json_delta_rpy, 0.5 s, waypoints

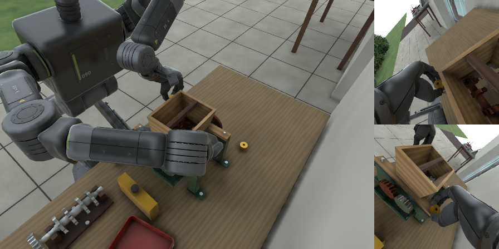R 613 -74 942, 0 0 -100, -25 97 0, 19, tips 14 29 124, 24 61 125, 7 64 126, -10 43 56, -22 42 51. L 403 72 942, 1 0 -100, 0 -100 0, 18, tips 15 -31 124, 23 -64 125, 5 -62 124, -10 -43 56, -22 -42 50. Base. Camera 781 -344 1455, -39 53 -76, 78 62 3

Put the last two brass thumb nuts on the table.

{"right": {"position": {"x": 2.5, "y": -3.7, "z": 13.0}, "rotation": {"roll": -0.1, "pitch": -0.4, "yaw": -2.0}, "grip": 0.03, "thumb": {"thumb_x": 2.4, "thumb_y": 19.2, "thumb_z": -6.1}, "index": {"index_x": -1.5, "index_y": -7.2, "index_z": -2.0}, "middle": {"middle_x": -0.6, "middle_y": -12.7, "middle_z": -5.4}, "ring": {"ring_x": -0.2, "ring_y": 0.3, "ring_z": -0.1}, "little": {"little_x": 0.4, "little_y": 0.0, "little_z": -0.1}}, "left": {"position": {"x": -1.8, "y": 2.4, "z": 15.9}, "rotation": {"roll": 0.0, "pitch": 0.1, "yaw": -6.0}, "grip": 0.03, "thumb": {"thumb_x": 2.9, "thumb_y": -26.0, "thumb_z": -10.2}, "index": {"index_x": -1.8, "index_y": 13.6, "index_z": -4.4}, "middle": {"middle_x": -0.1, "middle_y": 10.1, "middle_z": -4.2}, "ring": {"ring_x": -0.1, "ring_y": -0.2, "ring_z": -0.1}, "little": {"little_x": 0.7, "little_y": 0.8, "little_z": 0.7}}}
